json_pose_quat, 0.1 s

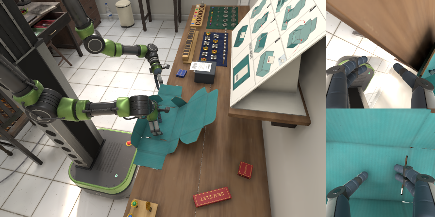R 507 -41 821, 21 0 -98, 16 -99 3, 59, tips 0 -37 146, 12 38 147, -12 40 147. L 433 274 768, 29 -50 -82, 41 -71 57, 58, tips 0 38 146, 12 -37 146, -12 -38 146. Base. Camera 718 -550 1581, -22 62 -76, 97 23 -9
{"right": {"position": [0.507, -0.041, 0.821], "rotation": [0.009, 0.991, 0.080, 0.104], "gripper": 0.059, "thumb": [0.000, -0.037, 0.146], "index": [0.012, 0.038, 0.147], "middle": [-0.012, 0.040, 0.147]}, "left": {"position": [0.433, 0.274, 0.768], "rotation": [0.290, 0.922, 0.246, 0.078], "gripper": 0.058, "thumb": [0.000, 0.038, 0.146], "index": [0.012, -0.037, 0.146], "middle": [-0.012, -0.038, 0.146]}, "base": [0.000, 0.000, 0.000]}

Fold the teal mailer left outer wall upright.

{"right": {"position": [0.505, -0.042, 0.813], "rotation": [0.015, 0.991, 0.080, 0.103], "gripper": 0.060, "thumb": [0.000, -0.039, 0.146], "middle": [-0.012, 0.037, 0.147]}, "left": {"position": [0.443, 0.265, 0.812], "rotation": [0.298, 0.936, 0.178, 0.065], "gripper": 0.060, "thumb": [0.000, 0.040, 0.145], "index": [0.012, -0.038, 0.146]}}
